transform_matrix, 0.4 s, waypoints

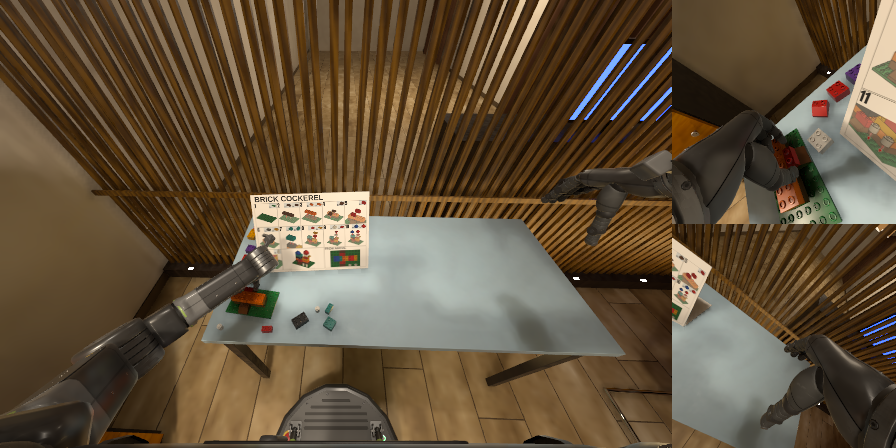R 395 -470 444, 0 0 -100, 100 0 0, 96, tips 15 -12 123, 21 106 124, 4 106 125, -13 107 122, -28 104 102. L 451 301 57, 1 0 -100, -15 -99 0, 25, tips 14 -19 124, 15 -74 126, 7 -44 68, -10 -42 59, -22 -39 54. Base. Head 0 46. Camera 71 -2 758, 70 0 -72, 0 -100 0
right matrix: 0.000 1.000 -0.002 0.395 1.000 0.000 0.000 -0.470 0.000 -0.002 -1.000 0.444; gripper: 0.096; thumb: 0.015 -0.012 0.123; index: 0.021 0.106 0.124; middle: 0.004 0.106 0.125; ring: -0.013 0.107 0.122; little: -0.028 0.104 0.102
left matrix: 0.989 -0.148 0.008 0.451 -0.148 -0.989 -0.002 0.301 0.008 0.001 -1.000 0.057; gripper: 0.025; thumb: 0.014 -0.019 0.124; index: 0.015 -0.074 0.126; middle: 0.007 -0.044 0.068; ring: -0.010 -0.042 0.059; little: -0.022 -0.039 0.054
base: 0.000 0.000 0.000
head: 0.000 0.801

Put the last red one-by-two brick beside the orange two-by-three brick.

right matrix: -0.001 1.000 -0.003 0.395 1.000 0.001 0.000 -0.470 0.000 -0.003 -1.000 0.444
left matrix: 0.915 -0.404 0.006 0.440 -0.404 -0.915 -0.002 0.294 0.007 -0.001 -1.000 0.077; thumb: 0.015 -0.018 0.124; index: 0.015 -0.075 0.126; middle: 0.006 -0.044 0.073; ring: -0.010 -0.041 0.064; little: -0.021 -0.039 0.058
head: -0.001 0.800
